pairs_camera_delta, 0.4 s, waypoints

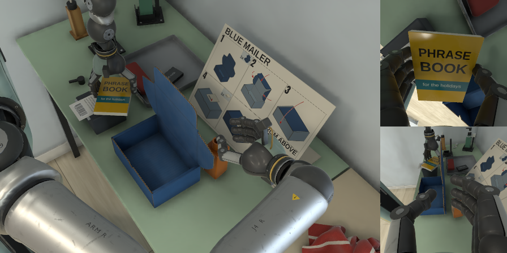R 87 20 896, -54 -39 75, 82 -45 35, 23, tips 0 -21 145, 23 19 147, 0 19 147, -23 19 147. L -230 -116 1259, 1 61 79, 100 4 -4, 95, tips 0 57 145, 23 -56 147, 0 -56 147, -23 -56 147. Base. Camera 1041, 0 -62 -79

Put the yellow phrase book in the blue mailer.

R: position x=+1 y=+1 z=-1 rotation rx=+0.1 ry=+0.0 rz=+0.0 grip=+1 thumb thumb_x=+0 thumb_y=+0 thumb_z=+0 index index_x=+0 index_y=+0 index_z=+1 middle middle_x=+0 middle_y=+0 middle_z=+1 ring ring_x=+0 ring_y=+0 ring_z=+1 | L: position x=+38 y=+111 z=-91 rotation rx=+0.0 ry=-15.0 rz=-19.1 grip=-15 thumb thumb_x=+0 thumb_y=-16 thumb_z=+1 index index_x=+0 index_y=+9 index_z=+0 middle middle_x=+0 middle_y=+9 middle_z=+0 ring ring_x=+0 ring_y=+8 ring_z=+1 | base forward=+0 left=+0 turn_left=+0.0
